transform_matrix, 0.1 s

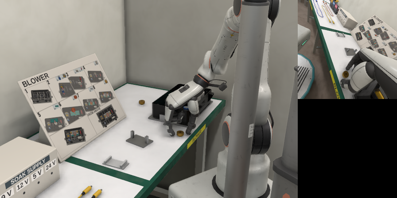R 408 -31 22, 0 0 -100, 34 94 0, 24, tips 21 35 176, 21 98 178, 9 62 106, -14 57 94, -31 56 84. Camera -547 705 632, 79 -49 -37, -53 -85 0
matrix: -0.939 0.345 -0.001 0.408 0.345 0.939 0.001 -0.031 0.001 0.001 -1.000 0.022; gripper: 0.024; thumb: 0.021 0.035 0.176; index: 0.021 0.098 0.178; middle: 0.009 0.062 0.106; ring: -0.014 0.057 0.094; little: -0.031 0.056 0.084

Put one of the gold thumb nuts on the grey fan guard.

gripper: 0.022; thumb: 0.021 0.038 0.176; index: 0.021 0.097 0.178; little: -0.030 0.056 0.084
